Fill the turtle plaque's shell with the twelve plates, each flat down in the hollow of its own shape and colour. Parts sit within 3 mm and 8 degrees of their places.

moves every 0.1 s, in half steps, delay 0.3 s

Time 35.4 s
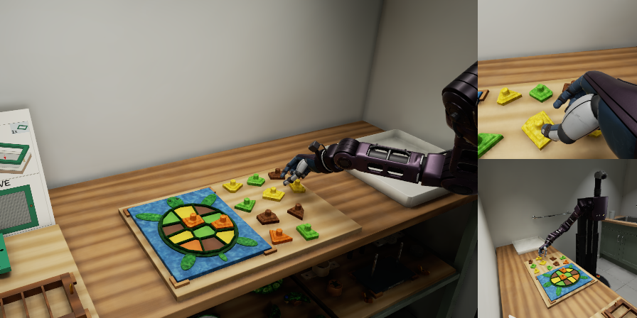C527 R540652524433573492488500599016t512520605i512559605m506537563r492534556l483533550e630614470

hold
hold
R497500497
R497500495
R497500495
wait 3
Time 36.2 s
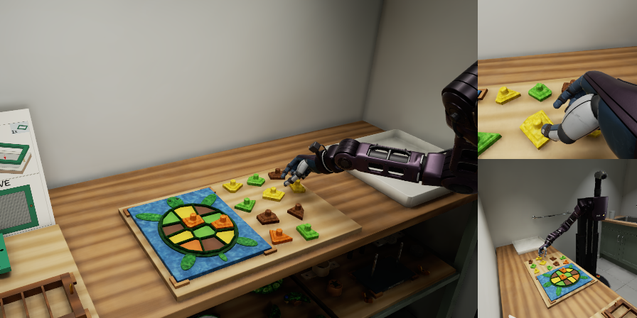C527 R540652524433573491488500599016t512520605i512559605m506537563r492534556l483533550e630614470

R488510497
R478522496
R472526496
R475526495t500505500i500495500
R481520494
R487514496t500505500i500495500
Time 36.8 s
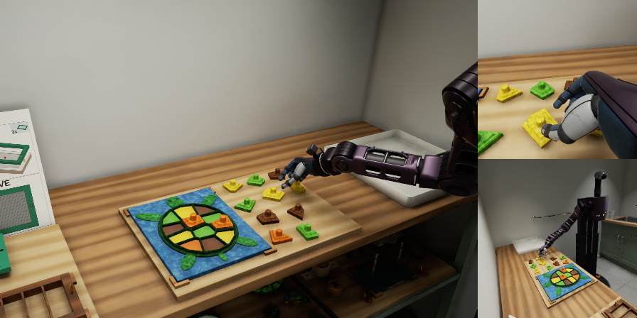C527 R537655524433573491488500599016t512520605i512559605m506537563r492534556l483533550e628615469

R490508497t500505500i500495500
R497502497t500505500i500495500
Rt500505500i501495500
Rt500502499i500497499
Rt501504498i501495498m500500498r500500498l500500499
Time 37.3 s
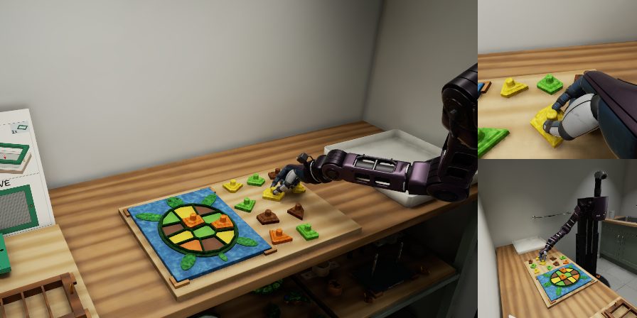C527 R533660523433573491487500599007t512526605i513553605m506537563r492534556l483533550e622618468

Rm500500497l500500498
R499498498t501507499i501494499r500500497
R497486497m500500497l500500498
R492474493500502500500
R477464485501508498500m500500498r499501498l500501499
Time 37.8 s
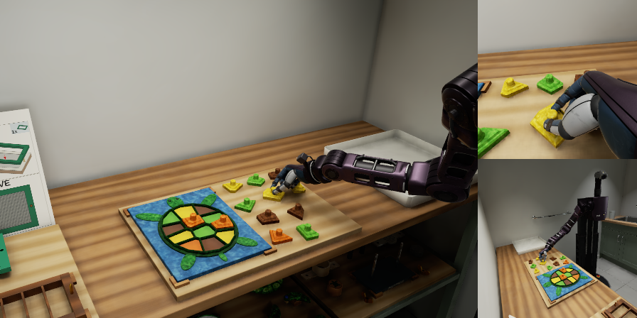C527 R533660523433573491488500599005t513527604i513551605m506537561r492534554l482533549e622618468

R460460474501514498500
R438462463500522500500e434538464
R420470453500526500500e410542452
R411482447502530501500e390538440
R406492443502532501500e380526433
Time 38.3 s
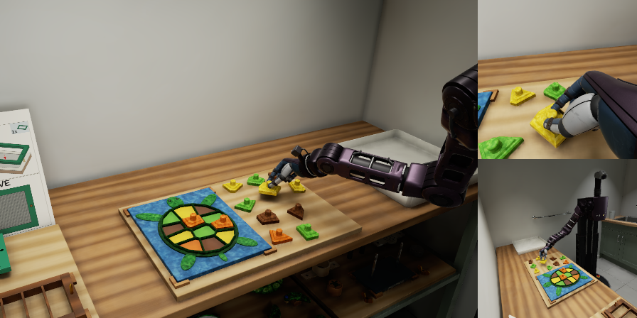C527 R528653521433574495493500600004t513528605i513552606m506537558r491534551l482534547e618621466

R404496442500534500500e374512431
R404498442500534500500e376498434
R404500442500532500500e378482439
R406500445501532498500e380466446
R411504447502530499500e388454456
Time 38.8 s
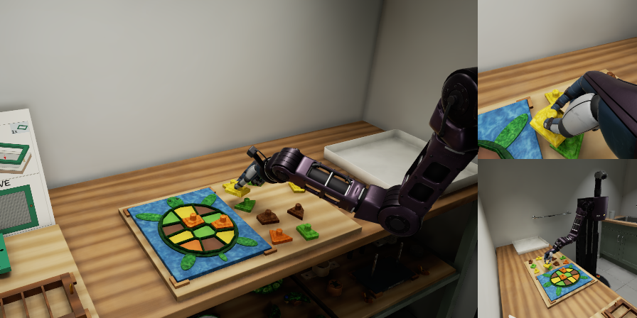C527 R505649508434574514521500598004t513528605i513552606m506537558r491534551l482534547e590629450

R421510451502528501500e398446470
R440514463500522500500
R461514476500514500500
R483510487
hold
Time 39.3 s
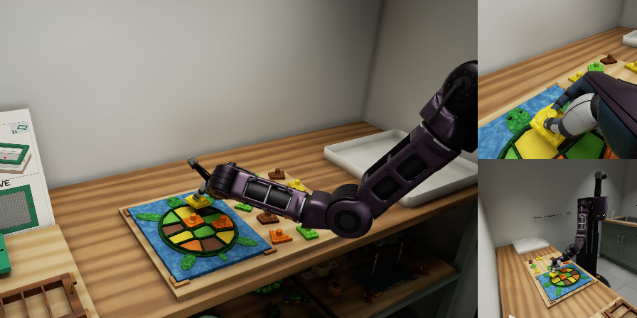C527 R480651495441574533549500587004t513528605i513552606m506537558r491534551l482534547e559619437

hold
hold
hold
hold
hold
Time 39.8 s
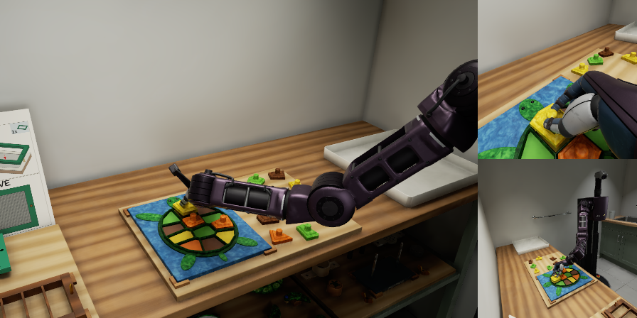C527 R475653492443574537554500584004t513528605i513552606m506537558r491534551l482534547e551614436

R504498499
hold
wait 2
R502500499500508500500
R501504496500516500500
R501508496500512500500
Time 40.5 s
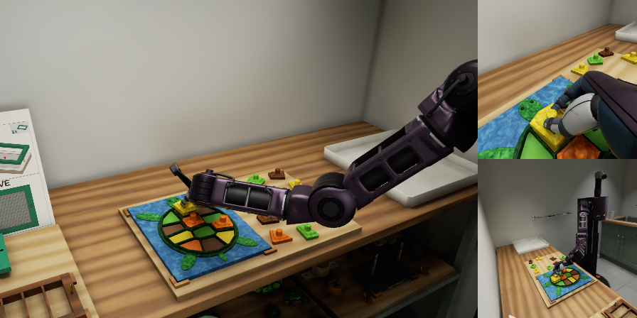C527 R475653492443574537554500584004t513528605i513552606m506537558r491534551l482534547e552614436

R502510499
R502510499
R502506499t500504499i500495499
R502504499t500501500i500498500
Rt500499500i500501500
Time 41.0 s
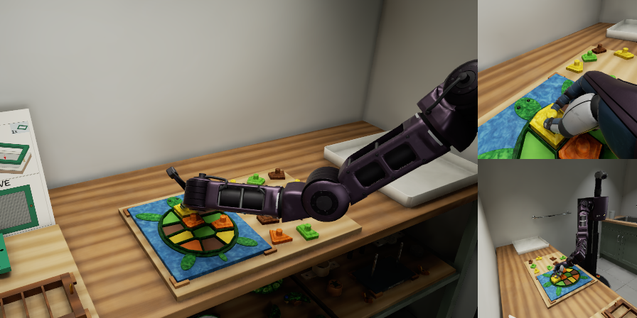C527 R475655492446574541560500580004t513528605i513552606m506537558r491534551l482534547e548611436

Rt500497500i500503500
Rt500495500i500505500
Rt500491499i500508499m500500502r500500502l500500501
Ri500505499l500499502
Rt500497499l500499502
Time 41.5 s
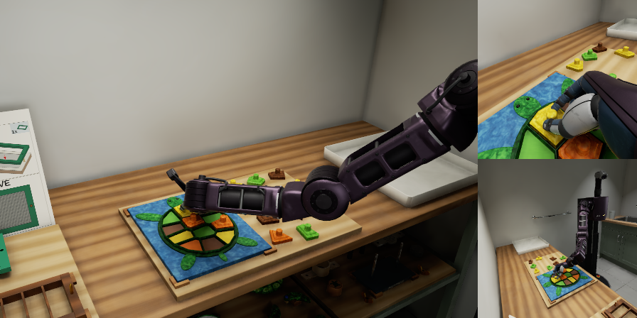C527 R475656492446574541560500580007t513526605i513554606m506537557r491534551l482534547e548611436

R502496499m500500503r500500502l500499502
R507486498t500501500
R515476498i500499500
R537472501498498499500r500500501e538538478
R560472507498496499500t500501500e557550471
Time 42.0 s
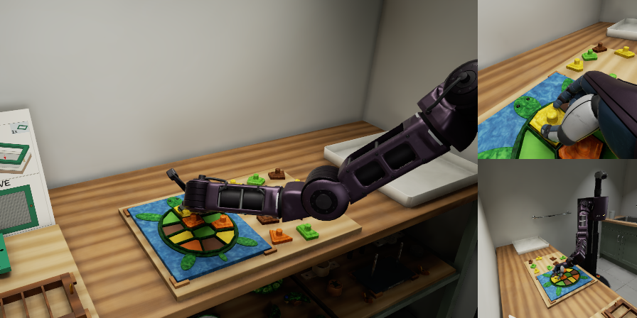C527 R475656492446574541560500580017t513519604i513560605m506537561r491534554l482533549e548611436

R584476512499494498500
R597484512499492498500
R605492512499492496500
R605496512499492496500
R603498512499494498500e580530478
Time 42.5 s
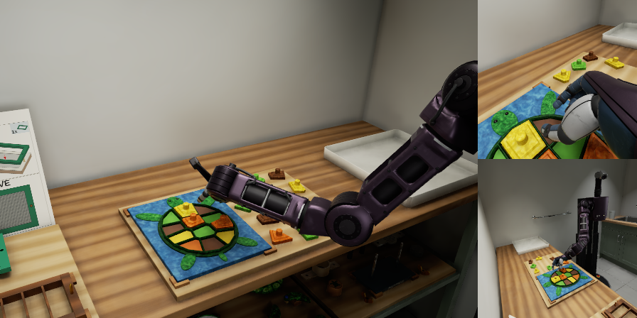C527 R490649493446575537557501582015t513520604i513559605m506537562r491534555l482533550e560621431

R603500512499494498500e578524475
R605500510499492496500
R605500512499492496500e599516512
R603500512499494496500e609510532
R599502511499494496500e617500543
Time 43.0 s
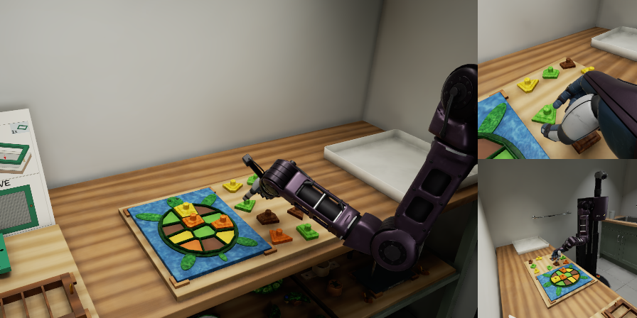C527 R518649496445578531550501586015t513520604i513559605m506537562r491534555l482533550e583631426

R595506509497492495500e618490545
R587508509497492497500e611480541
R567510507499496498500e587476532
R545512503501498498500e563478527
R523508500
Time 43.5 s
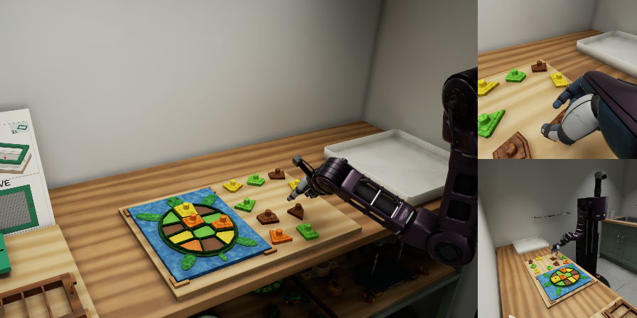C527 R545650499446580526544500590015t513520604i513559605m506537562r491534555l482533550e613633433

hold
hold
R499500498
hold
hold
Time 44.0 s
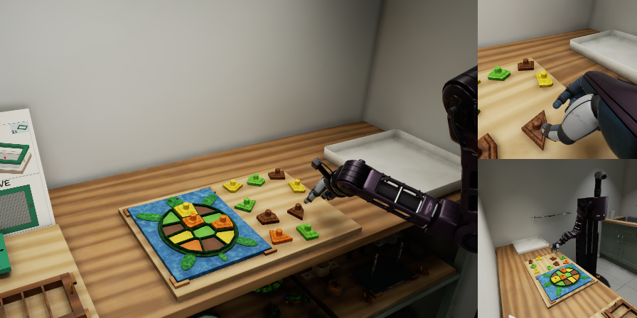C527 R553651500446581525542500591015t513520604i513559605m506537562r491534555l482533550e628629439

R499500498
R497502497
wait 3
R491510502
R484522506498498499500
R479528508
